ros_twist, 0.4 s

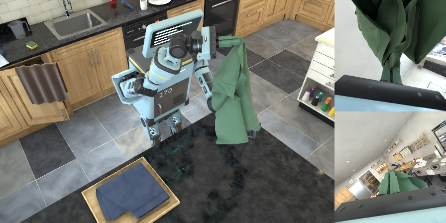R 587 -67 1730, 68 72 14, 69 -57 -44, 3. L 655 38 1295, 31 -55 78, 55 -56 -62, 3. Base. Camera 1164 -764 2229, -60 40 -69, 59 81 -4

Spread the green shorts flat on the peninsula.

right_twist: {linear: {x: -0.005, y: -0.024, z: -0.059}, angular: {x: -0.16, y: -0.02, z: -0.14}}
right_gripper: {position: 0.001}
left_twist: {linear: {x: -0.046, y: 0.061, z: 0.067}, angular: {x: 0.45, y: -0.19, z: 0.10}}
left_gripper: {position: 0.000}
cmd_vel: {linear: {x: 0.000, y: 0.000}, angular: {z: 0.000}}
